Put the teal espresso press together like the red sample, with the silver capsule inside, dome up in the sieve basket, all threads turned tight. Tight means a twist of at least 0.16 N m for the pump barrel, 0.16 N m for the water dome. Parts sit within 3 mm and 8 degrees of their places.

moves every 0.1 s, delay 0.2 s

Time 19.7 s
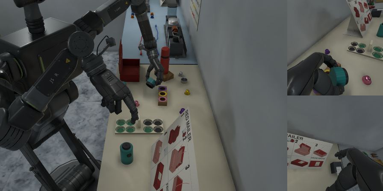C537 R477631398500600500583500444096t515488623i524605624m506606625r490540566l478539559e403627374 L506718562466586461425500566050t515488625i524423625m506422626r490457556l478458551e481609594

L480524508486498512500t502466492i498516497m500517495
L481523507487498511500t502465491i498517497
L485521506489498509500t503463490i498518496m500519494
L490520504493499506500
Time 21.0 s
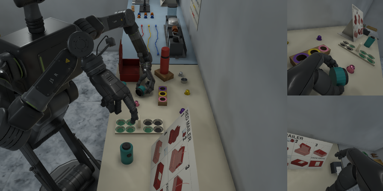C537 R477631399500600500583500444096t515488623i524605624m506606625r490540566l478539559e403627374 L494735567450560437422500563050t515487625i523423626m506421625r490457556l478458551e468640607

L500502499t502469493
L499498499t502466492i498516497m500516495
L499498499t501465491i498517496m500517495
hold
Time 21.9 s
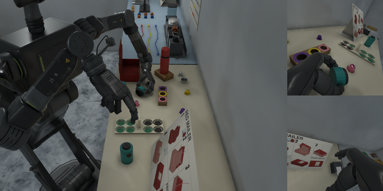C537 R477631399500600500583500444096t515488623i524605624m506606625r490540566l478539559e403627374 L494736567450560437422500563050t515487624i523423625m506422625r490457556l478458551e468641607

L500498500t500501500i500499500m500499500
Li500499500m500499500
Lt501501500i499498500m500498500
Lt501501500i500498500m500498500
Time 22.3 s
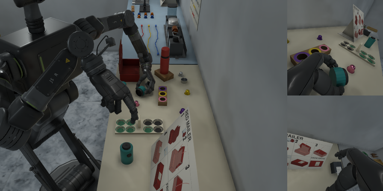C537 R477631399500600500583500444096t515488623i524605624m506606625r490540566l478539559e403627374 L494735567450558436422500562054t515490624i524421625m506420626r490457556l478458551e467641607

L499498499503500497500t501505500i500495500m500495500r500501501l500501501
L498498498506500495500t500507500i500492500m500492500r500501502
L498497497510500492500t500504500m500494500r500502506l501502505
L498497497513500489500i500496500r500501504l501501504
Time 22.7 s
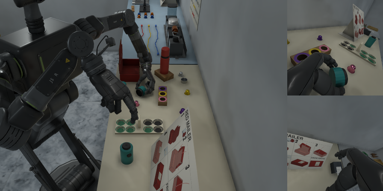C537 R477631399500600500583500444096t515488623i524605624m506606625r490540566l478539559e403627374 L494735567452563439422500562064t515494624i523416625m506414626r490458557l478459552e469638606

L498496497515500488500
L497496497515500488500t500499500r500502503l501501503
L497497497515500488500r500502503
L497497497515500488500r500501503
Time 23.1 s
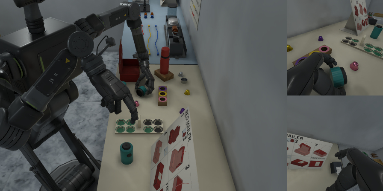C537 R477631398500600500583500444096t515488623i524605624m506606625r490540566l478539559e403627374 L494735566463580453421500562069t515495624i523412625m506411626r490460562l479461556e477624600

L497497497515500488500l500500501
L497497497515501487500r500499501l500500501
L497498497516501487500r500499501
L497498497516500488500r500499501l500499501
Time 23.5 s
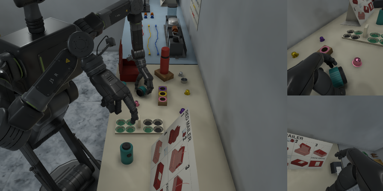C537 R477631398500600500583500444096t515488623i524605624m506606625r490540566l478539559e403627374 L494735566479594472422501562068t515495624i523412625m506411626r490461565l479462559e479615598

L497498496515500488500
L497498496515500487500r500500501
L497499497515500487500
L497499497515500488500
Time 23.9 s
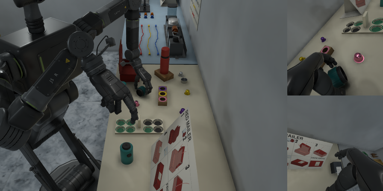C537 R477631399500600500583500444096t515488623i524605624m506606625r490540566l478539559e403627374 L493735565496600493422501562068t515495624i523412625m506411626r490460566l479461559e477611598

L498500497516501488500
L498500497516501488500
L497500498516500488500
L497500498516500487500
